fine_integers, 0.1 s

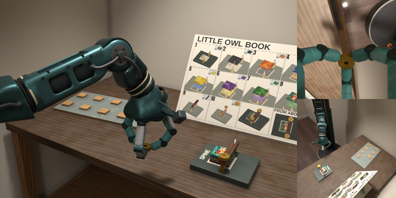R 513 55 942, 0 0 -100, -99 15 0, 22, tips 0 -20 135, 16 9 136, -17 10 136. Base. Camera 253 -498 1330, 40 83 -39, 90 -43 2
51296,5491,94246,-20493,23776,65,2173,0,-1958,13537,1608,929,13580,-1676,968,13591,0,0,0

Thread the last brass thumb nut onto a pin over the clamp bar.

51246,5476,94284,-20487,23772,47,659,0,-1783,13382,1316,533,13307,-1381,471,13306,-80,5,-1262
